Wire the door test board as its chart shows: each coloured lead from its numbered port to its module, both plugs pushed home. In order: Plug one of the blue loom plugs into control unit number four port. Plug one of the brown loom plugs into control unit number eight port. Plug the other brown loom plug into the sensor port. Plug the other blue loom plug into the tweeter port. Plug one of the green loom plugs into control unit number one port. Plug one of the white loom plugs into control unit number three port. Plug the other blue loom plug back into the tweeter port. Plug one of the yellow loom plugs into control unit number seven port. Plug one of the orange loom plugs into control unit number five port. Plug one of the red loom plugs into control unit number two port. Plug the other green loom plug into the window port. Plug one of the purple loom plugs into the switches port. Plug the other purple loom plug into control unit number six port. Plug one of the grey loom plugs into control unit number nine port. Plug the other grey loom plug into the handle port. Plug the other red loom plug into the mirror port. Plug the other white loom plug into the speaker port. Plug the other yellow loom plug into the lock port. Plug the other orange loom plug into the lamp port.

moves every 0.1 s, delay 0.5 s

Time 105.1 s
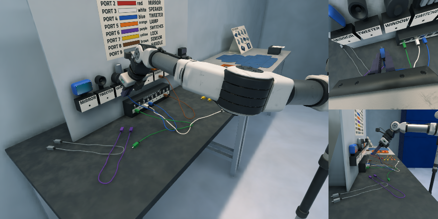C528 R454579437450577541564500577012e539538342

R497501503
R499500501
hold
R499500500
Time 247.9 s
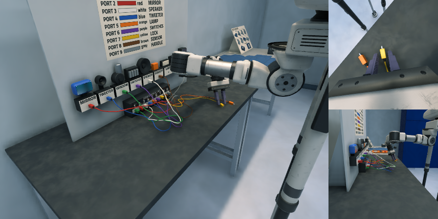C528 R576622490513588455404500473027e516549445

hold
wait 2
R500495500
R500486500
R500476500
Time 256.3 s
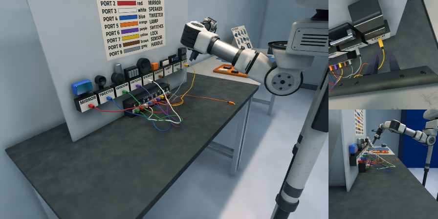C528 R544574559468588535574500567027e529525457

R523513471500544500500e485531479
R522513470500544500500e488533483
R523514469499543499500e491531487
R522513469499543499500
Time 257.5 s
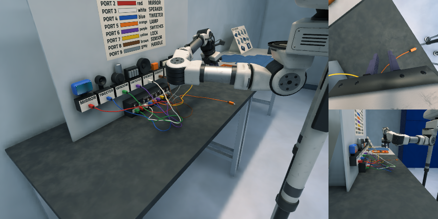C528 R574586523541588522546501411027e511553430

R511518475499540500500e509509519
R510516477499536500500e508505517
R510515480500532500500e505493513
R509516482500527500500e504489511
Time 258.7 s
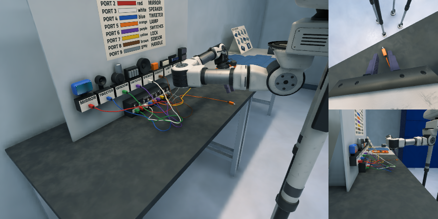C528 R589606496528588463420500440027e517563446

hold
R501513500500494500500
R501525501500490500500
R501528500499490500500e498515491
R500522501500494500500e498509493
R501517500500497500500
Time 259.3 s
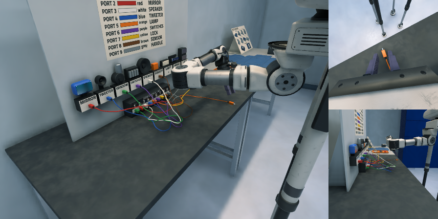C528 R590608495528588463420500440027e517564445

R500512500
R500508500
R500504500
R500502500
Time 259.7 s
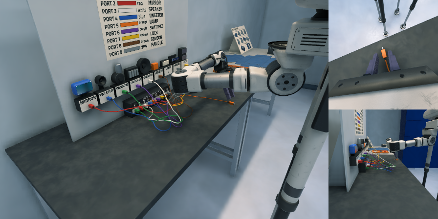C528 R590614495531588465426500433027e517569443

hold
hold
hold
R500500500500500500473
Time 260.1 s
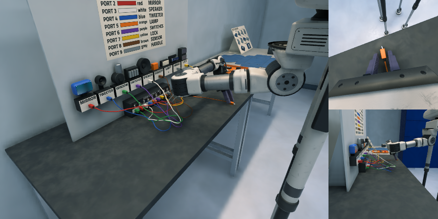C528 R590621495533588466429500430027e517571442

hold
hold
hold
hold
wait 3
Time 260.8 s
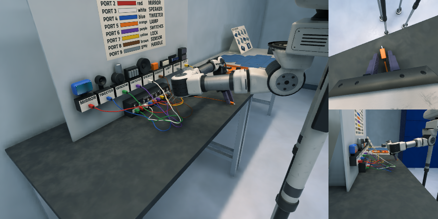C528 R590622495533588466429500430027e517572442

R500495500
R500485500
R500476500
R500470500e498484502
R501474500e498484502
R501486500
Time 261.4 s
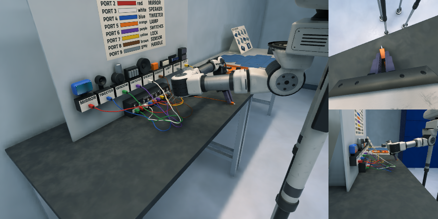C528 R590622495533588466429500430012e517572442

hold
hold
R496496503500489500500
R491490506500477500500
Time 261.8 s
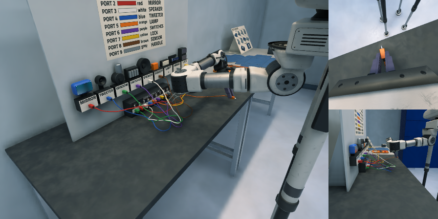C528 R590612495533588466429500430012e516568442

R486484509500467500500e486494468
R484481510500461500500e486490464
R483480512500457500500e487488462
R482480512500456500500e490488464
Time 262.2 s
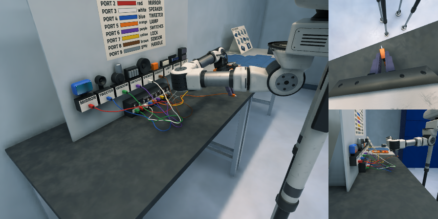C528 R590610495533588466429500429012e516565443

R481480513500456500500e491486464
R480481513500457500500e493483466
R478482513500457500500
R476483512500457500500
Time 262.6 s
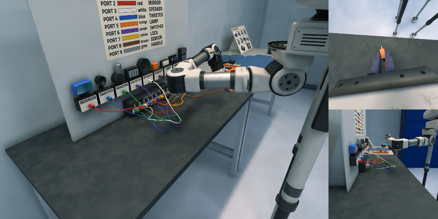C528 R585604498544588483464500407012e512563432

R473485512500456500500e499475474
R471487512500456500500
R470488512500456500500
R469489511500457500500
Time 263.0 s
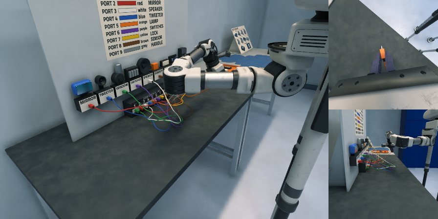C528 R577596503545588512526500403012e509557417

R468489510500457501500e505466495
R468489510500456501500e506464501
R467489509500456500500e508466507
R466490509500456500500e508470512
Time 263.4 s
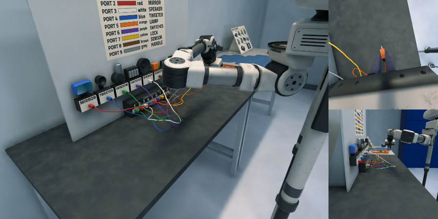C528 R565589509527588538582499443012e508547406

R461491510500456500500
R455492512500457501500e503493523
R451495515500463500500e500505523
R451500516500471500500e500505520
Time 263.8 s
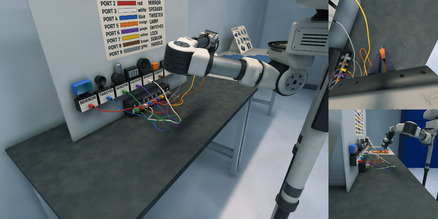C528 R552584513499588547600500502012e510534404

R455505516500480500500e501503516
R463508514500487501500e501504513
R473510512e500506510
R481509510500498500500
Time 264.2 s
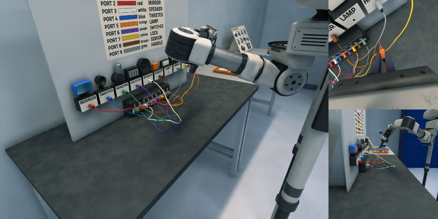C528 R534581517472588538581500559012e513526411

R488506508
R493504505501500500500
R497502503
hold
